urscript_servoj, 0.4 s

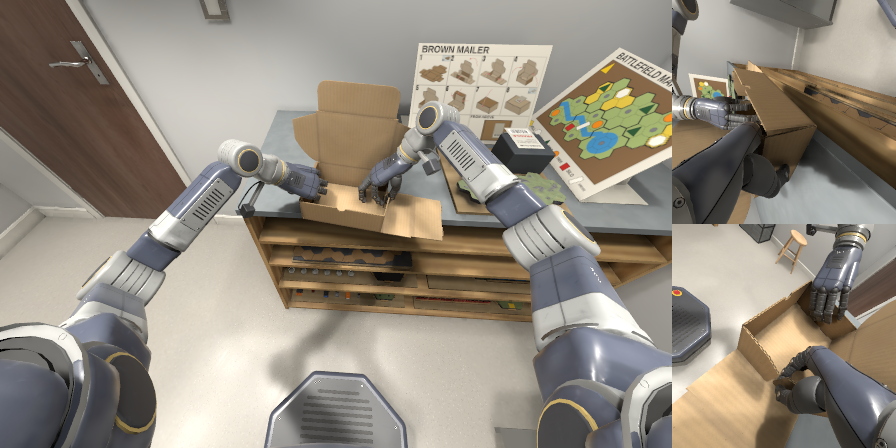R joints 19 75 -63 50 84 -89 -65, 591 -109 877, 0 -20 -98, -2 98 -20, 24, tips 18 48 122, 20 62 125, 5 111 122, -13 110 120, -29 109 100. L joints 39 59 -65 84 71 -65 -86, 602 115 885, 66 2 -75, 18 97 18, 7, tips 12 -45 120, 22 -68 126, 4 -65 121, -14 -71 121, -33 -58 111. Torso joints 511. Base. Head 3 51. Camera 108 4 1366, 62 4 -78, 6 -100 0
servoj([0.3288, 1.3070, -1.1078, 0.8717, 1.4724, -1.5447, -1.1298]) # right
rq_move(192) # right
set_thumb([0.018, 0.048, 0.122]) # right
set_index([0.020, 0.062, 0.125]) # right
set_middle([0.005, 0.111, 0.122]) # right
set_ring([-0.013, 0.110, 0.120]) # right
set_little([-0.029, 0.109, 0.100]) # right
servoj([0.6793, 1.0301, -1.1400, 1.4659, 1.2363, -1.1432, -1.5043]) # left
rq_move(237) # left
set_thumb([0.012, -0.045, 0.120]) # left
set_index([0.022, -0.068, 0.126]) # left
set_middle([0.004, -0.065, 0.121]) # left
set_ring([-0.014, -0.071, 0.121]) # left
set_little([-0.033, -0.058, 0.111]) # left
set_torso([0.511])
set_base([0.000, 0.000, 0.0000])
set_head([0.0602, 0.8982])

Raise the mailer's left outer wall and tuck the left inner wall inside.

servoj([0.3106, 1.3095, -1.1266, 0.8466, 1.4538, -1.5450, -1.1305]) # right
rq_move(233) # right
set_thumb([0.020, 0.063, 0.114]) # right
set_index([0.020, 0.050, 0.121]) # right
set_middle([0.005, 0.110, 0.123]) # right
servoj([0.7240, 0.9646, -1.1672, 1.5151, 1.1715, -1.0722, -1.5595]) # left
rq_move(255) # left
set_thumb([0.017, -0.054, 0.121]) # left
set_index([0.022, -0.064, 0.125]) # left
set_middle([0.005, -0.056, 0.117]) # left
set_ring([-0.014, -0.070, 0.121]) # left
set_little([-0.029, -0.051, 0.109]) # left
set_base([0.000, 0.000, 0.0006])
